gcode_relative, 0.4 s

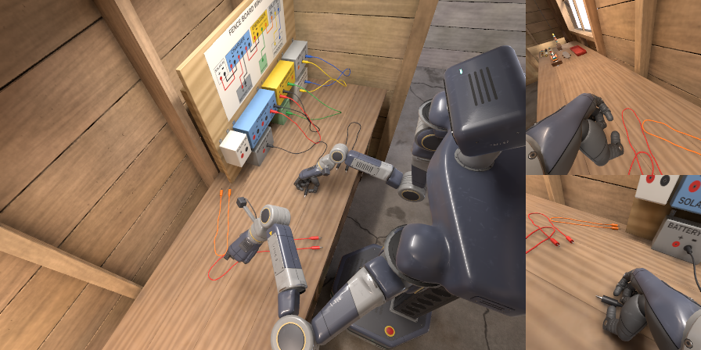R 460 -106 -4, -5 43 -90, 99 10 0, 11, tips 17 29 106, 18 65 108, 7 44 75, -10 40 66, -21 40 59. L 554 280 179, 42 -13 -90, -29 -96 0, 11, tips 17 -29 107, 17 -65 108, 6 -43 74, -10 -41 66, -22 -39 59. Base. Camera 201 473 1047, 37 -46 -81, -89 -44 -16

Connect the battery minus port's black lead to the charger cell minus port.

T1 G91 G1 X-0.5 Y0.6 Z0.7 A0.0 B0.0 C0.0 S3.1
T1 M100 (thumb) 0.2 5.0 -0.2
T1 M100 (index) 0.8 -5.2 0.4
T2 G91 G1 X0.0 Y0.0 Z0.0 A0.0 B0.0 C0.0 S10.0
